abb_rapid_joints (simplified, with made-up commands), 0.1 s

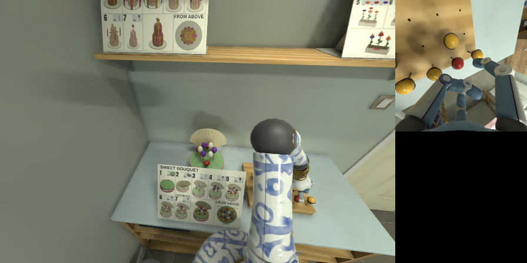R joints -11 39 -46 116 12 23 95, 428 -290 954, 1 -43 -90, -66 -68 31, 48, tips 0 28 103, 29 17 147, -29 17 147. Torso joints 593. Base. Camera 25 162 1627, 76 10 -64, 12 -99 0
MoveAbsJ [-10.8,38.7,-46.5,116.3,11.9,23.1,95.4], v10, fine, tool0;
g_MoveTo 47.8;
Set_thumb [0.0,28.1,102.6];
Set_index [29.3,17.0,146.9];
Set_middle [-29.4,16.7,147.0];
Set_torso [592.9];
Set_base [0.0,0.0,0.0];

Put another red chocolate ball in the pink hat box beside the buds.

MoveAbsJ [-8.8,41.2,-44.0,116.3,13.4,20.4,95.0], v150, fine, tool0;
g_MoveTo 48.2;
Set_thumb [0.0,28.6,102.9];
Set_index [29.2,17.0,146.9];
Set_middle [-29.3,16.6,147.0];
